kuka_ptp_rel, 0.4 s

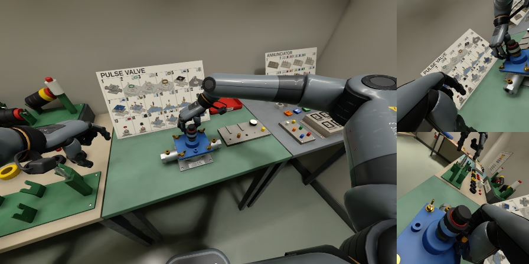R joints 86 58 -82 99 124 -50 -45, 559 -33 113, 0 5 -100, 0 100 5, 4, tips 17 36 122, 24 54 124, 6 59 124, -14 43 56. L joints 69 133 -65 142 -80 32 -159, 416 241 220, 19 -5 -98, -95 24 -20, 46, tips 17 -4 124, 27 -89 125, 6 -44 75, -13 -40 66. Torso joints 628. Base. Head -8 45. Camera 128 -12 536, 70 -10 -71, -14 -99 0

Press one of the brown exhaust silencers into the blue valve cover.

R: PTP_REL {A1 1.67, A2 1.01, A3 -0.41, A4 0.90, A5 1.11, A6 -0.25, A7 0.38}
R: GRIP(0.0)
L: PTP_REL {A1 0.20, A2 0.77, A3 -0.24, A4 0.57, A5 0.28, A6 -0.31, A7 -0.29}
L: GRIP(46.3)
SET_torso({t1 0.9})
SET_base({forward 0.1, left 0.0, turn_left 0.04})
